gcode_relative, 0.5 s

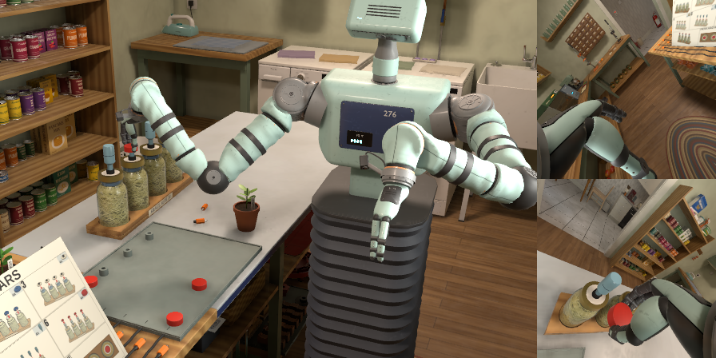R 163 -684 277, 0 0 -100, -59 -81 0, 32, tips 13 17 104, 18 63 105, 3 62 105. L 555 109 322, 0 0 -100, -100 0 0, 81, tips 13 10 103, 18 -89 104, 3 -90 105. Base. Camera 1640 263 901, -87 -31 -39, -34 94 2

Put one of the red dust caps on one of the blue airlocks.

T1 G91 G1 X-100.7 Y-63.4 Z23.0 A0.0 B0.0 C-6.8 S17.7
